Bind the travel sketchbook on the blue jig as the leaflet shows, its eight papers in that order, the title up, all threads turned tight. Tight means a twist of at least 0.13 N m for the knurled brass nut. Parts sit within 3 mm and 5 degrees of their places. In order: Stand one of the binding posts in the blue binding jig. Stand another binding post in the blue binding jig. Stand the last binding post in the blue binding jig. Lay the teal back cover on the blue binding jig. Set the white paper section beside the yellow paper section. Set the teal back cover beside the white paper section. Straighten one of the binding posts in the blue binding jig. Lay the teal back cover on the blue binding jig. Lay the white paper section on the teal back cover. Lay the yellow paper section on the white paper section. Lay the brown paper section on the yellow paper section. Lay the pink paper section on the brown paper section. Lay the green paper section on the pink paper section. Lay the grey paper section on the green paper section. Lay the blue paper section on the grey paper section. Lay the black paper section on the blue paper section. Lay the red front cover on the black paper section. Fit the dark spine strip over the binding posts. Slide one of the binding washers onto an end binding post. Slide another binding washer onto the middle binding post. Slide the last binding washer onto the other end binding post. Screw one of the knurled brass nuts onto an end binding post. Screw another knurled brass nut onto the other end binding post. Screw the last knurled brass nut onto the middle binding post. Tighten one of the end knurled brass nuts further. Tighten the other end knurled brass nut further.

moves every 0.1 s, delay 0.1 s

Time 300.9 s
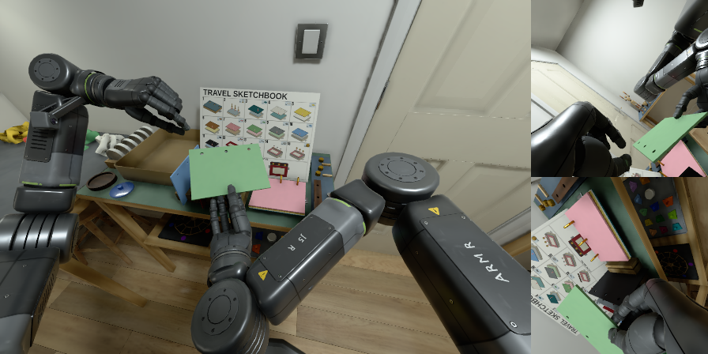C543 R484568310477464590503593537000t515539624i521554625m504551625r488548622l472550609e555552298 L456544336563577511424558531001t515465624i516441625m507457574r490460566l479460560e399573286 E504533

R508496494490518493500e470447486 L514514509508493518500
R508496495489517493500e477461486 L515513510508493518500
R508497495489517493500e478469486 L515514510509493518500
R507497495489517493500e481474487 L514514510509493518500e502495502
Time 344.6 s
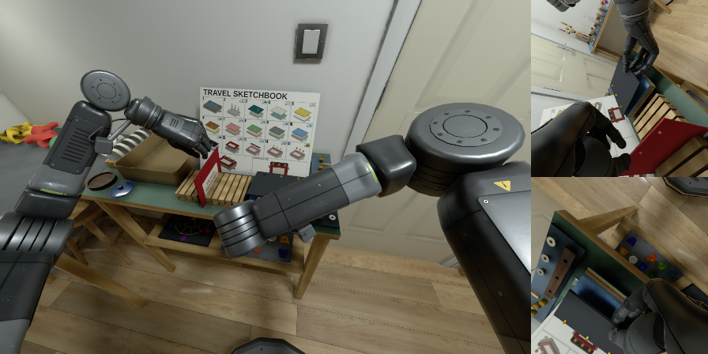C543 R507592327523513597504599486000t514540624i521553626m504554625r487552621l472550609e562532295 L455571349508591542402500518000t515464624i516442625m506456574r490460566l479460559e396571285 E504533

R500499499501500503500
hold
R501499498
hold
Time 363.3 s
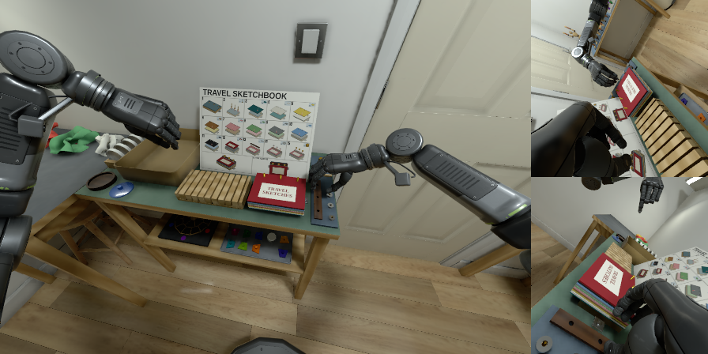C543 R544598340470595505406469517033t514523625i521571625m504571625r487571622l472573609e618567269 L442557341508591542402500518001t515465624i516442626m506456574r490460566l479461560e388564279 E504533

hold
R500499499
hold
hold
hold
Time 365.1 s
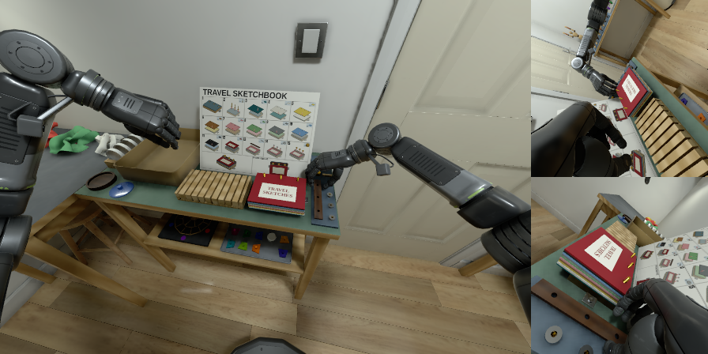C543 R545604351483598503403482518033t514523625i521571625m504571625r487571622l472573609e609566278 L442557341508591542402500518001t515465624i516442626m506456574r490460566l479461560e388564279 E504533

R500502499
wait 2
R501500499
R501502499
R501503499
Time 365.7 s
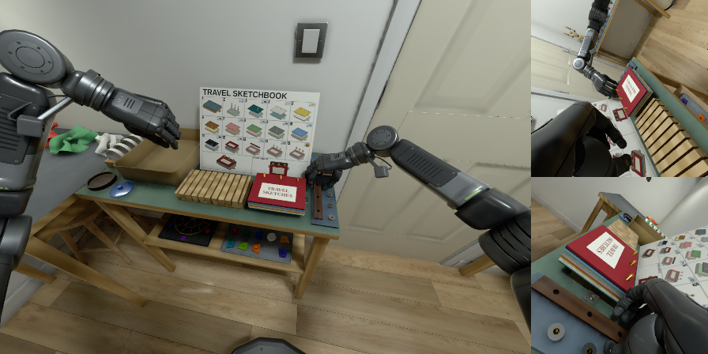C543 R545605351483598503403482518033t514523625i521571625m504571625r487571622l472573609e609566278 L442557341508591542402500518001t515465624i516442626m506456574r490460566l479461560e388564279 E504533

R500503499
R500499499
hold
Rt501500500
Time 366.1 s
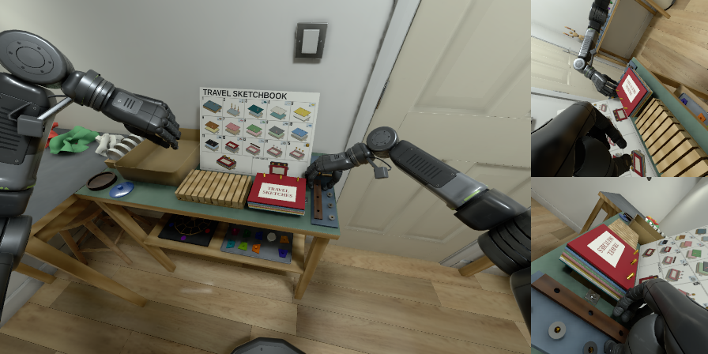C543 R545606351483598503403483518033t514523624i521571625m504571625r487571622l472573609e609567278 L442557341508591542402500518001t515465624i516442626m506456574r490460566l479461560e388564280 E504533

hold
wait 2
Rt500506500i500495500m500495500r500495500l500495500
hold
Ri500495500m500495500r500495500l500495500
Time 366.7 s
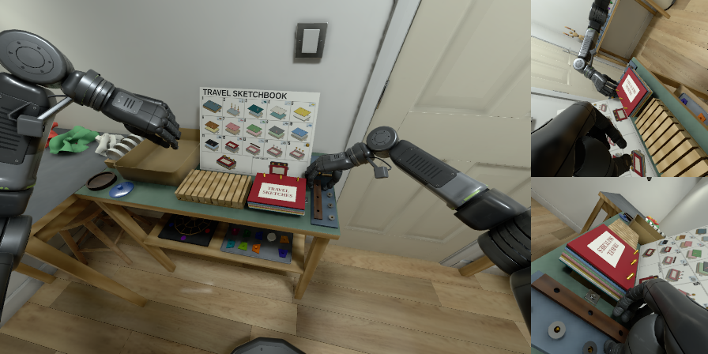C543 R545606351483598503403483518031t515524625i521570625m504570625r487570622l472572609e608567278 L442557341508591542402500518001t515465624i516442626m506456574r490460566l479461560e388564279 E504533

Rt500505500i500495500m500495500r500495500l500495500
Rt500504500i500495500m500495500r500495500l500495500
Rt500504500i500494500m500495500r500495500l500495500
Rt500500499i500494500m499500500r500495500l500495500
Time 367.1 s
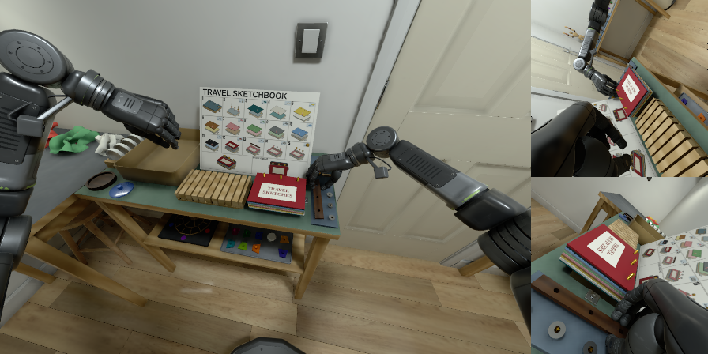C543 R545606351483598503403482518018t515530625i521563626m504563625r487563622l472565609e609567278 L442557341508591542402500518001t515465624i516442626m506456574r490460566l479461560e388564279 E504533

Ri500494500m500501500r500495500l500495500
Rt500501500i500497500m500499500r500495500l500495500
Rt500509498i499496498m500497499
Rt501516496i499492496m500494498
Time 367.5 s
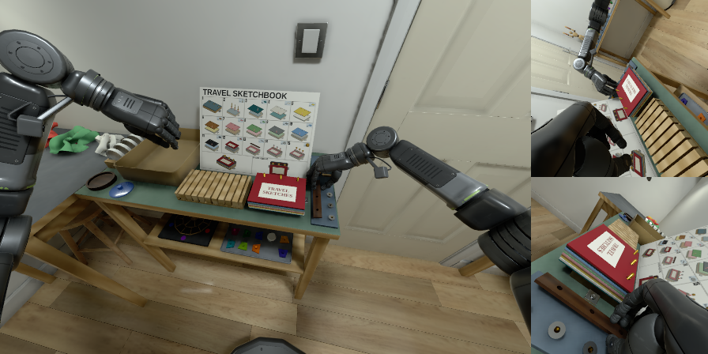C543 R545606351483598503403482518016t515530624i521559626m504563626r487557622l472559609e609567278 L442557341508591542402500518001t515465624i516442626m506456574r490460566l479461560e388564279 E504533

Rt502521493i499489495m500494497
R500497499t503518494i499487495
R500493499i499486495m500496499r500499500l500499500
R500489498i499484494
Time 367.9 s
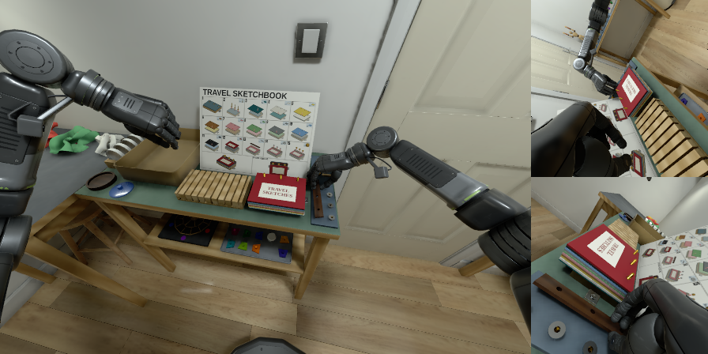C543 R545606351483598503403482518010t514535623i521561626m504559624r487555622l472557609e609567278 L442557341508591542402500518001t515465624i516442626m506456574r490460566l479461560e388564279 E504533

R501488498
R501485498t503514495i500490496m500498499r500499500l500499500
R501480499501500500500t502509497
R501470499t500491504i501504502m500502502r500498500l500498500
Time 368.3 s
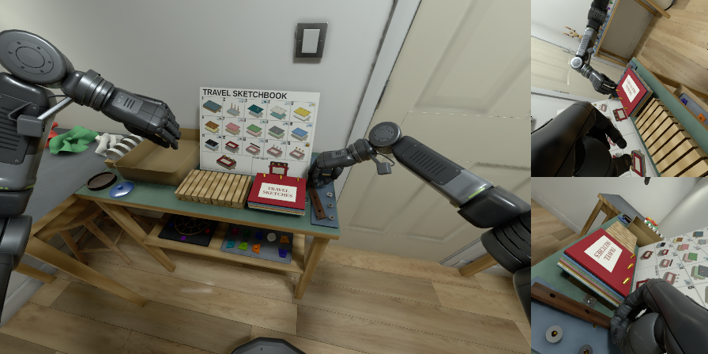C543 R545602351483598503403483518000t515544621i520553623m504556623r487554622l472556609e609565278 L442557341508591542402500518001t515465624i516442626m506456574r490460566l479461560e388564279 E504533

R501474499t500495504i500500502m500499503r500497500l501497500
R501485499t500497503m500499502
Rt500503501i500496500m500495500
Rt500503499i500497499m500498499
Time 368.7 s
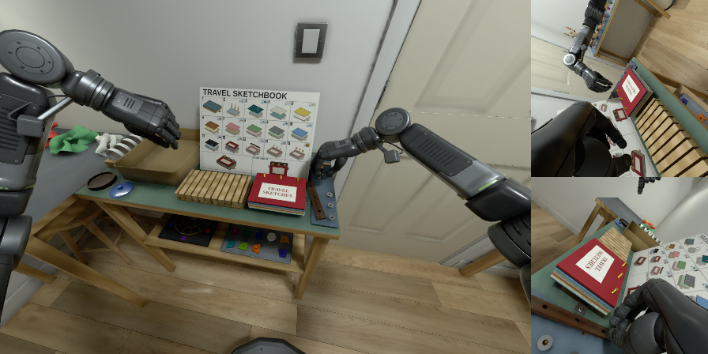C543 R546594351483598504403482518001t515539625i521555626m504556626r487551622l473553609e609562279 L442557341508591542402500518001t515465624i516442626m506456574r490460566l479461560e388564280 E504533

R500499499t500506498i500497499m500498499
Rt500498500i501507502m500504501r500499499
Rt500480503i502523504m500518504r502490490l502496497
Rt498460502i502536502m501533504r504483470l508485483
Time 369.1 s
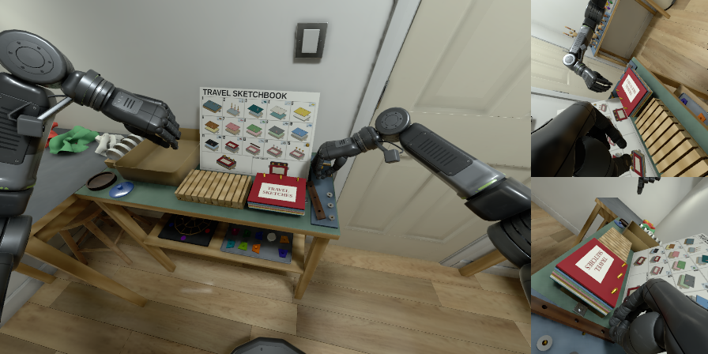C543 R545594351483598504403482518000t515541624i521557627m504555625r487550621l473553609e609562279 L442557341508591542402500518001t515465624i516442626m506456574r490460566l479461560e388564279 E504533

Rt501459501i501537499m502542501r503489454l509483464
Rt501468497i501531495m502531498r500501459l503492460
Rt501479496i501519496r499507477l499502471
Rm501511497r499504492l498504486
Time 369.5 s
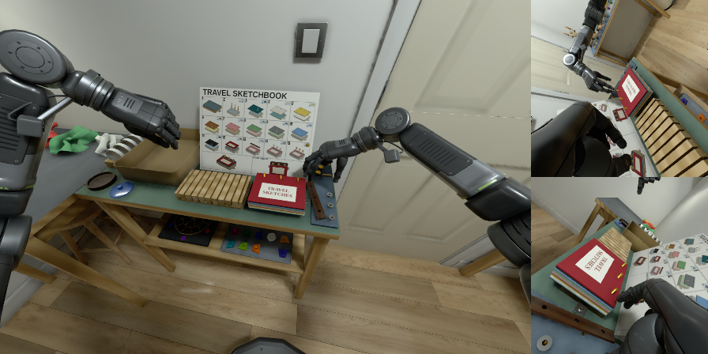C543 R545594351483598504403482518088t515496625i523599626m506598627r490538571l480536569e609562279 L442557341508591542402500518001t515465624i516442626m506456574r490460566l479461560e388564279 E504533

Rr500501497
Rl500500497
R501499498500502500500t500503501i500494501m500497500
R501497496500509500500t500509501i500488501m500490500
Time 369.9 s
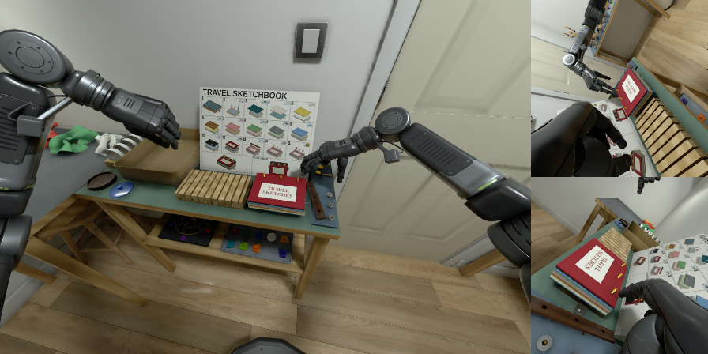C543 R545594351483598504403482518096t515488623i524606624m506606625r490540566l479539561e609562279 L442557341508591542402500518001t515465624i516442626m506456574r490460566l479461560e388564279 E504533

R501496493499518501500t500511501i500486501m500488500
R500495491499525501500t500512500i500488500m500488500
R500495489499529501500t500512500i500489500m500488500
R499494489499531501500t500513500i500489500m500488500
